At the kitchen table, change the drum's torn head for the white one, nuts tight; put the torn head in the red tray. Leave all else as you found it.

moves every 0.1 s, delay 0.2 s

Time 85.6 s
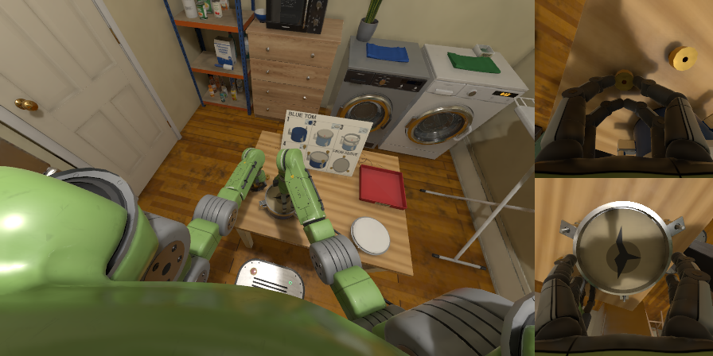C559 R518681339500600500523500403126t519426647i518574646m482574647r482426646e541620265 L486708362500600500597500526020t519518646i518482646m482494642r482506642e465618292

Rt500478485i500522487m500523486r500477487
Rt500478483i500523484m500523484r500477484
Rm500516488r500484488
Rr500492493
hold
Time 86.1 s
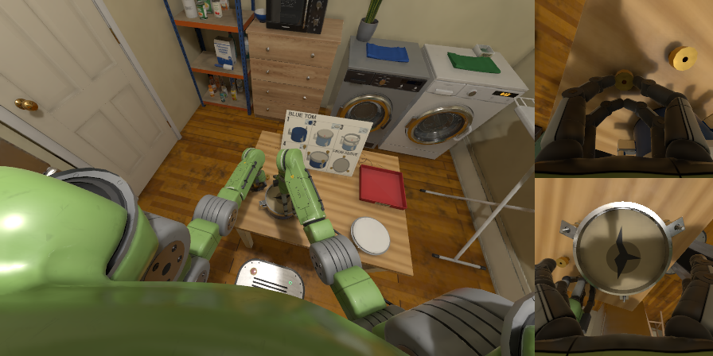C559 R518681339500600500523500403126t519400629i518599631m482599631r482401631e541620265 L486708362500600500597500526020t519518646i518482646m482494642r482506642e465618292

Lm500506497r500494497
R500500499e500495501 Lt500489496i500515495m500504498r500496498e501495503
R500506500 Lt500496499i500505499m500501500r500499500
R500512501 Lt500501500i500499500m500498500r500502500
R501516500 L500499499t500501500m500498500r500503500
R501514500 L500497499t500502500i500499500m500497500r500503500
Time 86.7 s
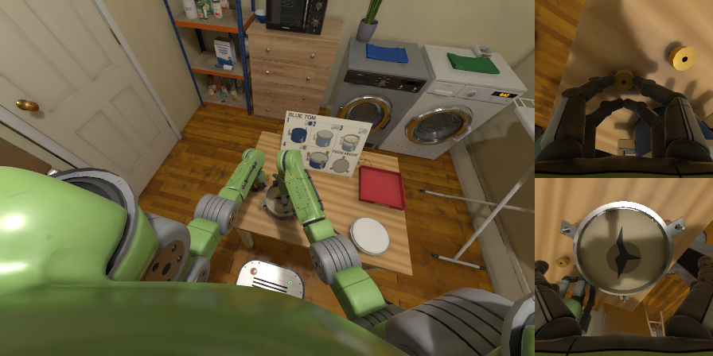C559 R518685339500600500523500403126t519399627i518601630m482602629r482398629e541621266 L486709362500600500597500526022t519519646i518481647m482493643r482507642e466618293

R500514499501500500500 L500492499t500502500i500498500m500497500r500503500
R500513499 L499485500t500506500i500495499m500492501r500508501
R500510498 L495477504t500507500i500494500m500486503r500514503
R501507499 L489471508t500505500i500495500m500486503r500513503
R501504499 L480470517t500501500m500489503r500510503
